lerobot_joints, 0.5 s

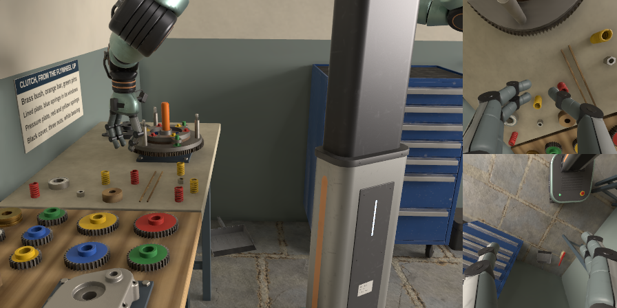R joints -23 51 132 46 -96 -58, 301 -338 227, 0 0 -100, 0 100 0, 126, tips 0 -75 146, 12 74 147, -12 74 147. L joints -24 44 105 38 -73 39, 323 431 96, 8 3 -100, -88 -46 -8, 26, tips 0 22 145, 12 -21 146, -12 -21 146. Torso joints 917. Base. Camera -804 709 455, 83 -45 -32, -47 -88 1
{"right_j1.pos": -22.6, "right_j2.pos": 50.6, "right_j3.pos": 132.4, "right_j4.pos": 45.7, "right_j5.pos": -96.3, "right_j6.pos": -58.4, "right_grip.pos": 100, "right_thumb_x.pos": 0.0, "right_thumb_y.pos": -74.9, "right_thumb_z.pos": 145.6, "right_index_x.pos": 11.5, "right_index_y.pos": 73.7, "right_index_z.pos": 146.7, "right_middle_x.pos": -11.5, "right_middle_y.pos": 73.7, "right_middle_z.pos": 146.7, "left_j1.pos": -24.0, "left_j2.pos": 43.9, "left_j3.pos": 104.7, "left_j4.pos": 38.2, "left_j5.pos": -72.9, "left_j6.pos": 38.7, "left_grip.pos": 21, "left_thumb_x.pos": 0.0, "left_thumb_y.pos": 21.9, "left_thumb_z.pos": 145.1, "left_index_x.pos": 11.5, "left_index_y.pos": -21.3, "left_index_z.pos": 146.2, "left_middle_x.pos": -11.5, "left_middle_y.pos": -21.2, "left_middle_z.pos": 146.4, "t1.pos": 917.2, "forward.pos": 0.0, "left.pos": 0.0, "turn_left.pos": 0.0}

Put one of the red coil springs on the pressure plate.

{"right_j1.pos": -22.5, "right_j2.pos": 50.5, "right_j3.pos": 132.4, "right_j4.pos": 45.7, "right_j5.pos": -96.4, "right_j6.pos": -58.4, "right_grip.pos": 100, "right_thumb_x.pos": 0.0, "right_thumb_y.pos": -74.9, "right_thumb_z.pos": 145.6, "right_index_x.pos": 11.5, "right_index_y.pos": 73.6, "right_index_z.pos": 146.8, "right_middle_x.pos": -11.5, "right_middle_y.pos": 73.6, "right_middle_z.pos": 146.8, "left_j1.pos": -22.3, "left_j2.pos": 55.6, "left_j3.pos": 80.5, "left_j4.pos": 57.2, "left_j5.pos": -59.9, "left_j6.pos": 39.7, "left_grip.pos": 24, "left_thumb_x.pos": 0.0, "left_thumb_y.pos": 24.6, "left_thumb_z.pos": 145.7, "left_index_x.pos": 11.5, "left_index_y.pos": -23.1, "left_index_z.pos": 146.7, "left_middle_x.pos": -11.5, "left_middle_y.pos": -23.2, "left_middle_z.pos": 146.9, "t1.pos": 917.2, "forward.pos": 0.0, "left.pos": 0.0, "turn_left.pos": 0.0}
